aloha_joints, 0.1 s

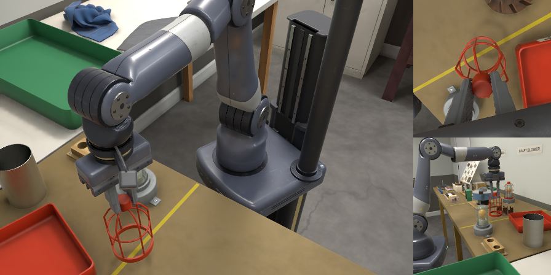R joints -23 24 66 0 90 104, 481 180 177, 0 -1 -100, 99 16 0, 25. Torso joints 508. Camera 605 620 705, -43 -62 -66, -83 56 0
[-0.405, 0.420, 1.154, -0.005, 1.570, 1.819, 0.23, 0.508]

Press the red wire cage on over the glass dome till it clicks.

[-0.389, 0.394, 1.033, -0.006, 1.718, 1.755, 0.00, 0.508]
